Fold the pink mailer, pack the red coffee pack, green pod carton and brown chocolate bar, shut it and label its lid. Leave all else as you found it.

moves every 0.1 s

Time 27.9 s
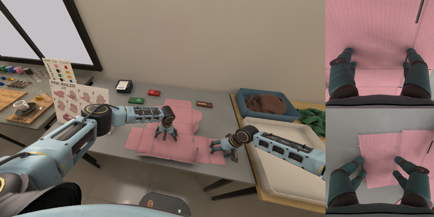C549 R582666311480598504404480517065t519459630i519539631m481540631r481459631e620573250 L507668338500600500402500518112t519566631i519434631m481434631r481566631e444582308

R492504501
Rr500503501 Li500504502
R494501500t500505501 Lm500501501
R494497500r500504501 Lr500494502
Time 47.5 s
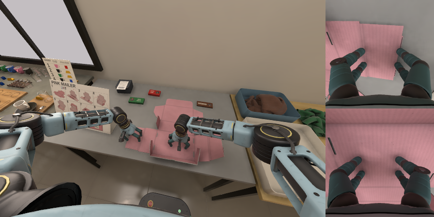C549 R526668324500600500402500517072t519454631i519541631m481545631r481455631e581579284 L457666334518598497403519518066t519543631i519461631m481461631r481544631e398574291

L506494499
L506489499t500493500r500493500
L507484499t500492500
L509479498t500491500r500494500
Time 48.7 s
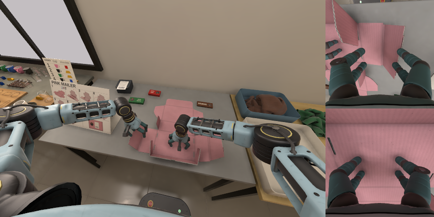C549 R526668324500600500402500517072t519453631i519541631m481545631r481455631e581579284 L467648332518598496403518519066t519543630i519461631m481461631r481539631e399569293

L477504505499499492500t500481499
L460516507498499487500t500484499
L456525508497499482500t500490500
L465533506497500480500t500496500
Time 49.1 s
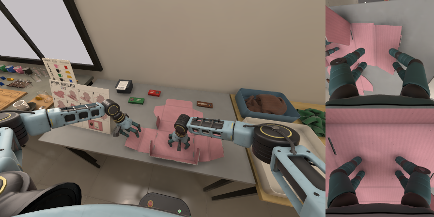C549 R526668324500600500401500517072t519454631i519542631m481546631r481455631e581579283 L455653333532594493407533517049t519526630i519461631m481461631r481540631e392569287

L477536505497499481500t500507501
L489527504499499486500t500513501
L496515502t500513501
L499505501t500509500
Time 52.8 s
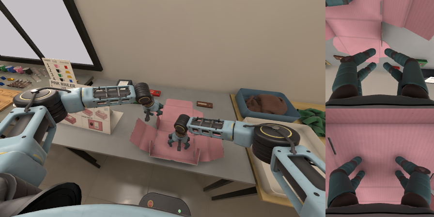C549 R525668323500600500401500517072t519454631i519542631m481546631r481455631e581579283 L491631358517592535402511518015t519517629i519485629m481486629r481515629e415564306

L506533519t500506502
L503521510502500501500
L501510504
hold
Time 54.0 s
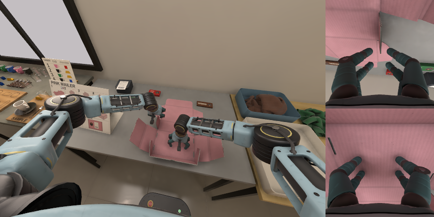C549 R525668323500600500401500517072t519454631i519542631m481546631r481455631e581579283 L494649366515591538402509518029t519523631i519477631m481478631r481522631e425573308

L503518507e512506502
hold
hold
Lt500495500i500505500m500505500r500495500
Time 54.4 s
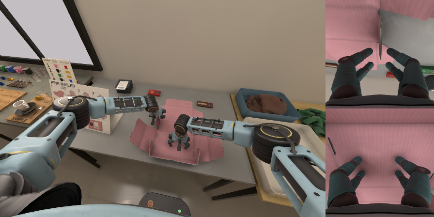C549 R525668323500600500401500517072t519454631i519542631m481546631r481455631e581579283 L494653368515591538402508518029t519523631i519477631m481478631r481522631e427574308

hold
Lt500495500m500505500
Lt500495500i500505500m500505500r500495500
Lt500495500i500504500m500505500r500495500
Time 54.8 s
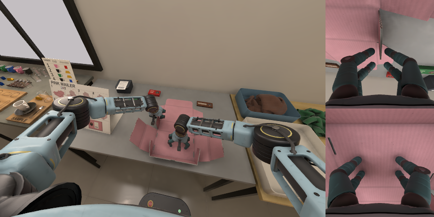C549 R525668323500600500401500517072t519454631i519542631m481546631r481455631e581579283 L494653368515591538402509518018t519517631i519482631m481483631r481517631e427574308

L500500501t500495500i500504500m500505500r500495500
Lt500495500i500505500m500505500r500495500
Lt500495500m500505500r500495500
Lt500495500i500504500m500505500r500495500
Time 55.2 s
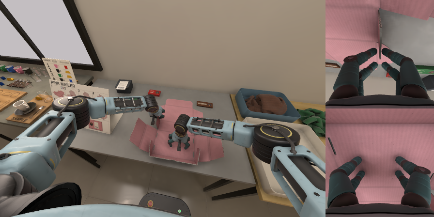C549 R525668323500600500401500517072t519454631i519542631m481546631r481455631e581579283 L494653368515591538402509518007t519511631i519487631m481489631r481511631e427574308

Lt500495500i500505500m500505500r500495500
Lt500495500m500505500r500495500
Li500505500m500505500r500495500
Lt500494497i500509496m500509496r500492496
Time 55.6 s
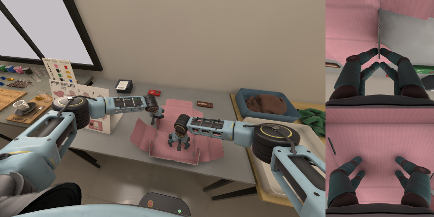C549 R525668323500600500401500517072t519454631i519542631m481546631r481455631e581579283 L494653368515591538402509518000t519506632i519490632m481493632r481507632e427574308

Lt500483490i500526485m500524485r500476485
L501501500t500474481i500538470m500536470r500464470
Lt500473480i500539467m500538467r500462467
Lt500473481i500540467m500538467r500462467
hold
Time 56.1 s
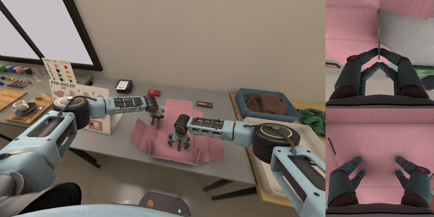C549 R525668323500600500401500517072t519454631i519542631m481546631r481455631e581578283 L494653368515591538402509518000t519504630i519492630m481495630r481505630e427574308

L501499498
L501493491503500501500
L501488482506501503500
L501485473508501504500
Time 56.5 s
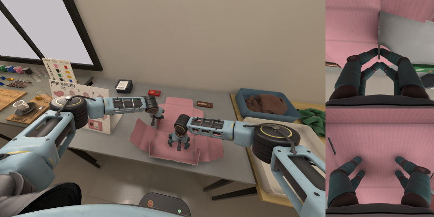C549 R525668323500600500401500517072t519454631i519542631m481546631r481455631e581578283 L494652366514590541402507519000t518504630i519492630m481496630r481505630e425573308

L500486468508500504500
L500490464508499504500
L500494462507498504500
L500499461507496503500
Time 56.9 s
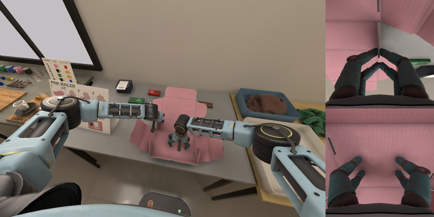C549 R525668323500600500401500517072t519454631i519542631m481546631r481455631e581578283 L494647356510586551402501518000t518504630i519492631m481496630r481505630e421572306

L500504462507495502500
L499510463507495500500e498510496
L498514464507496499500
L497519466
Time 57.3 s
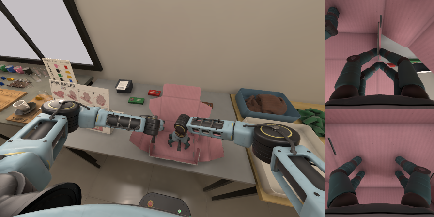C549 R525668323500600500401500517072t519454631i519542631m481546631r481455631e581579283 L493648344507580559401499513000t518504630i519492631m481496630r481505630e420575305

L496521470502499498500
L497517480
L499511489500500499500
Lt501474483i500540466r500464469
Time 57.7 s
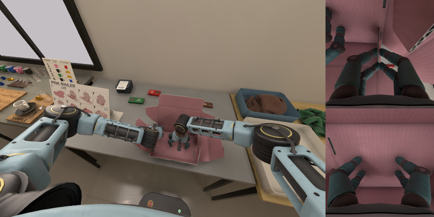C549 R525668324500600500401500517072t519454631i519542631m481546631r481455631e581579284 L492652338508578562401500512000t518504630i519492631m481496630r481504629e419579303

hold
hold
hold
R502494498t500516499i500484499m500481499r500519499 L500505498
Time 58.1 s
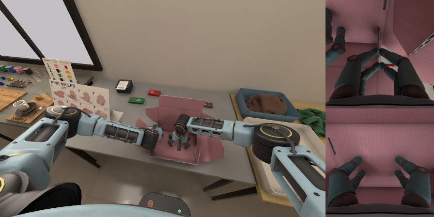C549 R525668324500600500401500517072t519454631i519542631m481546631r481455631e581579284 L492652337508577563401501512000t518504630i519492631m481496630r481504630e419579303

R502477498t500528496i500467494m500464494r500537493
R502455499t500537491i500451483m500449483r500551482
R505440498t500534488i500454478m500453478r500546477
R518442495t500498503i500508504m500507504r500491504e530468496
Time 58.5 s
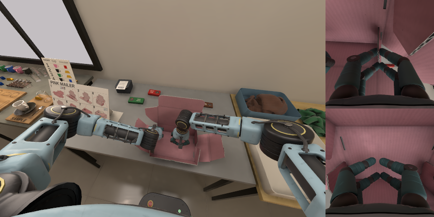C549 R526656322500600500401500517000t519489624i519501620m481506623r481496622e585573283 L492652336508577563401501512000t519504630i519492631m481496630r481504629e418579302

R534452491e538470489
R550468487
R549481487r500490504 Li499541465
R533492491
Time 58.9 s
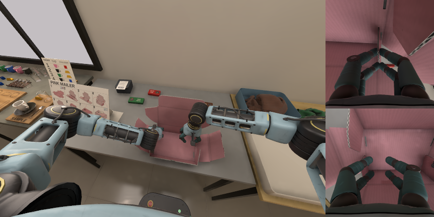C549 R539644319499600501401499517028t519478631i519521630m481521631r481478630e599565277 L492652336508577563401501512000t519504630i519492631m481495630r481504629e418579302

R515497495i500502501
hold
hold
hold
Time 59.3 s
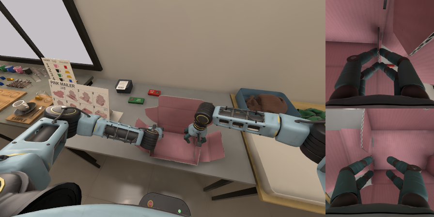C549 R543643318500600500401500517030t519477631i519523631m481523631r481477631e602564275 L492652336508577563401501512000t519504630i519492631m481495630r481504629e418579302

L500500499500500500500
hold
hold
hold
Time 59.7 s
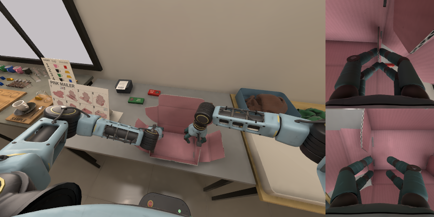C549 R542643318500600500401500517030t519477631i519523631m481523631r481477631e602564275 L492652336508577564401501512000t519504630i519492631m481495630r481504629e418579302

hold
hold
R516507495t500501500i500496499m500497499r500504499 L499505497497500501500
R529516491t500509497i500485495m500486495r500515495 L499507496496500501500
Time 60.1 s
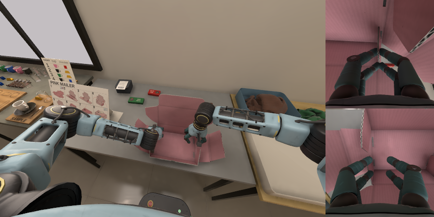C549 R543643318500600500401500517030t519477631i519523631m481523631r481477631e602564275 L492652336508577563401501512000t519504630i519492631m481495630r481504629e418579302

R528526491501501500500t500504499i500493498m500493498r500507498 L499507495496500501500t500475484i500541464
R517533495t500511496i500483494m500483494r500517494
R506536498t500496502i500507503m500506503r500494503 L499506497
R501535499t500500502i500501503m500502503r500499503
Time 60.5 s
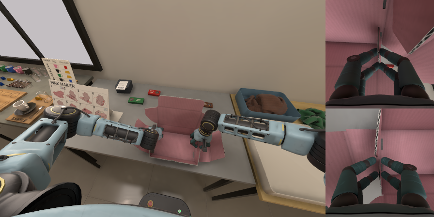C549 R550653316499600501402499518008t519486628i519510628m481510627r481490628e605568272 L492652336507578562401500511000t518504630i519492631m481495630r481503629e417579302

R500524499t500499503i500503504m500503504r500497504
Ri500498501r500502501
R500504500t500504500i500496500m500496500r500504500
Rt500505500i500495500m500495500r500505500
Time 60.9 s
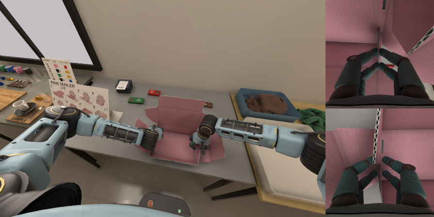C549 R551659316500600501402500518012t519485631i519513631m481513631r481487631e604571272 L492652336508578562401501511000t518504630i519492631m481495630r481503629e418579302

Rt500505500i500495500m500495500r500505500
Rt500505500i500495500m500495500r500505500
Rt500505500i500495500m500495500r500505500
Rt500505500i500496500m500497500r500501500
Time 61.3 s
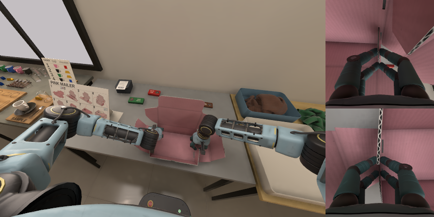C549 R551659316500600501402500518001t519490631i519508631m481509631r481492631e604571272 L492652336508578562401501511000t518504630i519492631m481495630r481503629e418579302

Rt500505497i500492496m500491496r500509496
Rt500516491i500475485m500475485r500526485
Rt500525483i500463470m500463471r500538470
Rt500527481i500461466m500461466r500540465
Rt499526482i500462467r500539467
R499499499m500461467 Lt500481489i499534475m500531478r500471479
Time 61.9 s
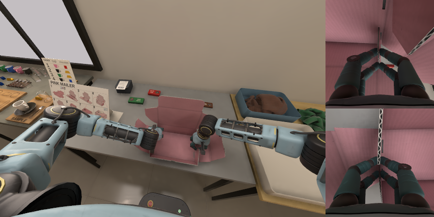C549 R551660316500600501402500518000t519493630i519505630m481506630r481494630e604571272 L492652336508578562401501511000t518504630i519492631m481495630r481503629e418579302

R496499500 Lt500493497i500513493m500512494r500489494
R493499501t500525483 Lt500501500i500499500m500499500r500501500
Lt500503500i500497500m500496501r500504501
Lt500505500i500496500m500495500r500506501
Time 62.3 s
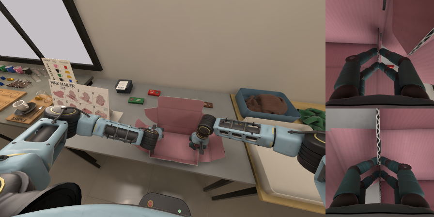C549 R549659316500600501402500518000t518493629i519505630m481506630r481494631e603572272 L492653336508578562401501511002t518507630i519489631m481492630r481504628e418579302

R498499500 Lt500515500i500487499m500485500r500517502
Li500486499m500484500r500520502
Li500492500m500489501
L500498497i500498500m500496500r500505501
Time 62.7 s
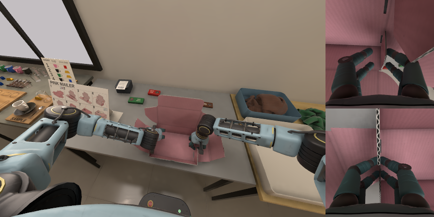C549 R549659316500600501402500518000t519493629i519505630m481506630r481494630e603572272 L492654335507579560401500512027t518521630i519477631m481478631r481523630e418579302

L499487490i500502500
L498474482i500502500m500501500
L497463475r500498500
L495457472499500500500
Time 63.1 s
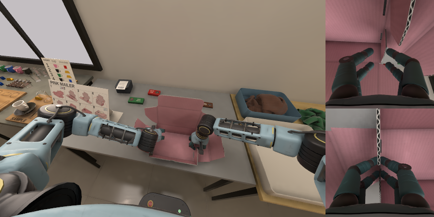C549 R549659316500600501402500518000t519493629i519505630m481506630r481494631e603572272 L491645329508579560401501512026t518521630i519479631m481479631r481521631e415577302

L488456474496501498500
L478458479491503496500e463472487
L462466491483505493500e442463470
L450475502476507489500e433459453
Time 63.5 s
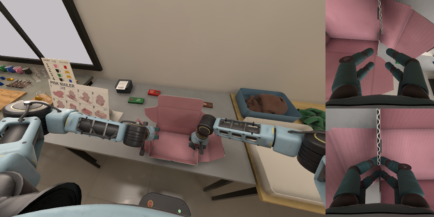C549 R549659316500600501402499518000t519493629i519505630m481506630r481494630e603572272 L485634324512584552401505514026t518521630i519479631m481479631r481521631e404569298

L442480510471508486500
L440481513470508484500
L439481516470508483500
L441484517471508482500
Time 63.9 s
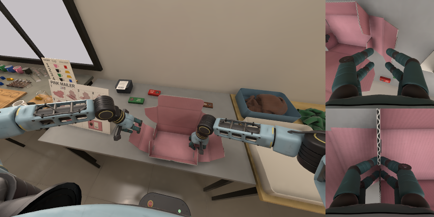C549 R549659316500600501402500518000t519493629i519505630m481506630r481494630e603572272 L463628327531594515406528518026t518521630i519479631m481479631r481521631e385558279

L444497516474507481500
L450514514479506482500
Rt500525484r500539466 L462535509487504485500
L476548505493502488500
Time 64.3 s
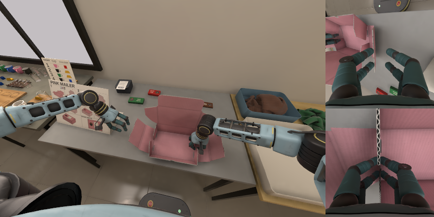C549 R549659316500600501402500518000t519493630i519505630m481506630r481494630e603572272 L448634331549587491415550515026t518521630i519479631m481479631r481521631e383558274

L490552500497500492500
L500547498499500495500
L504532497
hold
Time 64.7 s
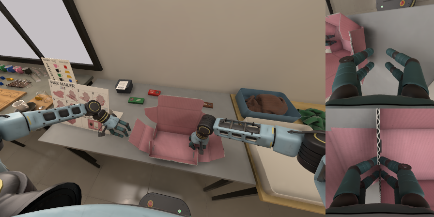C549 R549659316500600501402500518000t519493630i519505630m481506630r481494630e603572272 L447648331555583488418556514026t518521630i519479631m481479631r481521631e386564278

L502505499501499500500
hold
hold
L500499499
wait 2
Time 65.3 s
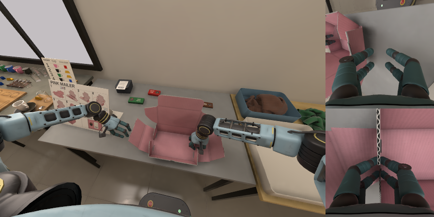C549 R549659316500600501402500518000t519493630i519505630m481506630r481494630e603572272 L447649331555583489418556514026t518521630i519479631m481479631r481521631e386564278

R502499498 L500498498
R502499497 L500498497
Rt500524485i500462467m500461466
hold
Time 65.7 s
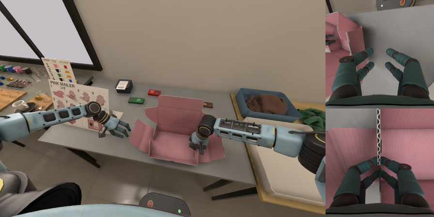C549 R549659316500600501402500518000t519493630i519505630m481506630r481494630e604571272 L447648330555583489418556514026t518521630i519479631m481479631r481521631e385564278

hold
L508499497499500495500
L517500495498500489500t500502500i500498500m500498500r500502500
L525499493498500485500
L528497492498500485500i500497500m500497500r500503500e505507506
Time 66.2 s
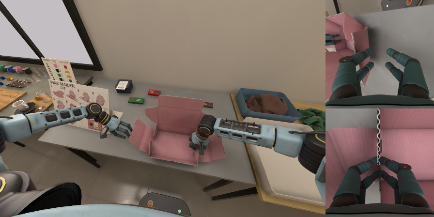C549 R549659316500600501402500518000t519493630i519505630m481506630r481494630e604571272 L451648329562577488424563513028t518523630i519478631m481478631r481522631e386565278

L529493493498500489500t500501501e504501506
L527490493e504499507
L520491495e502500503
Le501501501
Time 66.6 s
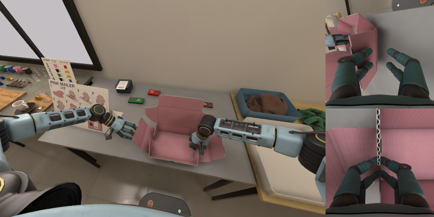C549 R549659316500600501402500518000t519493630i519505630m481506630r481494630e604571272 L460646327569571487430570512031t518524631i519477631m481476631r481524631e387566280

hold
hold
hold
R500504500t500520489i500467474m500466473r500534473 L505500498t500502500i500498500m500498500r500501500
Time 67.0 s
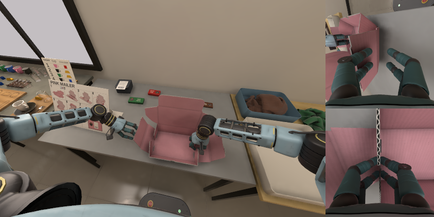C549 R549659316500600501402500518000t519493630i519505630m481506630r481494630e604571272 L461646327569571487430571512031t518524631i519476631m481476631r481524631e387566280

R500508501t500516492i500470479m500470478r500530478 L510500498
R501511502t500514493i500473482m500473481r500527481e493503505 L516501497
R501514502t500512494i500476484m500475484r500525484 L519502496r500501500
R502518503t500511495i500478486m500477486r500523486 L520504497
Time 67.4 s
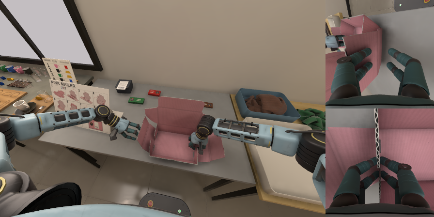C549 R549661318500600501402499518000t518492630i519505630m481506630r481494630e603572274 L466646327570571487430571512035t518525631i519475631m481475631r481525631e389567283

R503521503t500513493i500480488m500479488r500521488 L521505498
R503522503t500513494i500481489m500480489r500520489 L519504498
R502521501499499500500i500482490m500481490r500519490 L517503497
R502520500t500512494 L511502497
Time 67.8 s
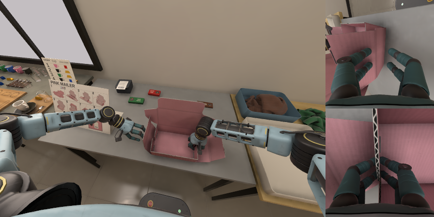C549 R549666318500600501402500517000t518492630i519505630m481507630r481494630e601574274 L472648326569571486430571512035t518525631i519475631m481475631r481525631e390568284

R502519499i500482490 L506501497
R501515499t501512495m500482491r500518491
hold
R501507498 Li500499501m500499501
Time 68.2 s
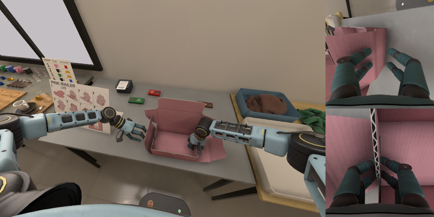C549 R549667319500600501402500517000t518493629i519506630m481506630r481493630e600575275 L473648326570571487430571512034t518525631i519475631m481475631r481525631e391569285

R502504498
R502503498t500510496i500482491
Lm500499500
hold
hold
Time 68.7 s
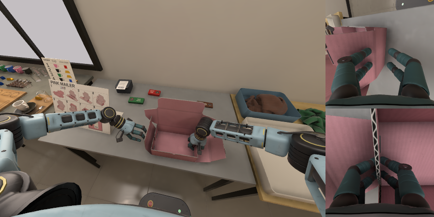C549 R549667319500600501401500517000t518493630i519506630m481507630r481493630e600575274 L473648325569571487430571512035t518526631i519475631m481475631r481525631e391569284

hold
Li500499500
hold
L502500500
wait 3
R501505498t500514493i500478487m500478488r500522487 L514498497
R501507498t500522487i500467476m500467477r500534476 L527497494e509500511
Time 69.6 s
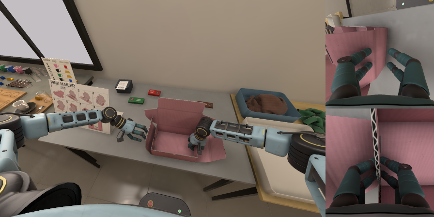C549 R549667319500600501402500517000t518493630i519506630m481506630r481493630e600575274 L475648325570571487430571512035t518526631i519475631m481475631r481525631e391569285

Rt500526482i500462468m500462469r500539468 L536498493i500499499e513502515
L537500493501500502500e516501518
Ri500462468 L533505493502500508500
L528508494503500515500i500499500
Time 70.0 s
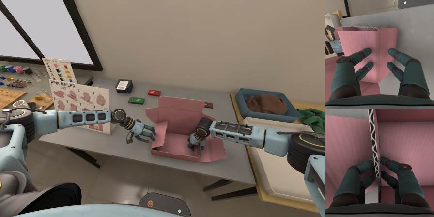C549 R550668319500600501401500517000t518493629i519505630m481506629r481494630e600575274 L486648323566574488427567513035t518526631i519474630m481479630r481525631e396569290

L521509495505500520500
L517509496507500522500t500499500i500501501m500495502
L512508496509500522500m500497502
L507508497511499522500
